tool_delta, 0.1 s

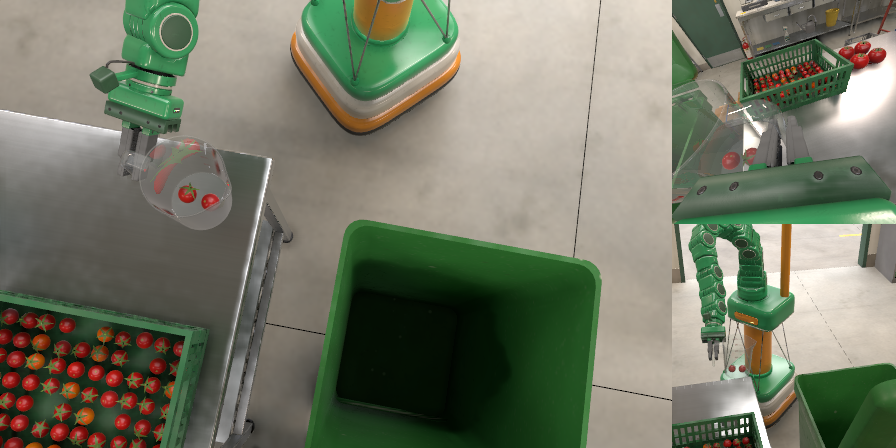R -305 759 219, -29 45 -85, -94 3 34, 13. Camera 983, 0 98 17, 100 0 0

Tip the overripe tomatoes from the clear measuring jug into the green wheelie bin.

R522449509506503492488
